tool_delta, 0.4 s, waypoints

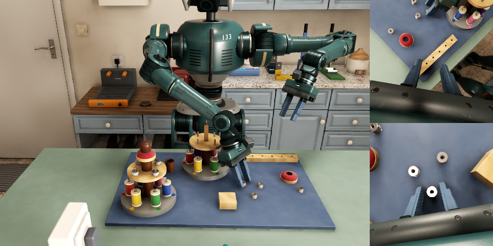R 187 615 879, 31 91 -28, -67 0 -74, 34. L 360 454 1041, -39 88 -26, -55 0 84, 38. Base. Camera 643, 0 42 91, 100 1 0

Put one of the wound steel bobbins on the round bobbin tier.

R500500501500500500466 L500500500 B500500500
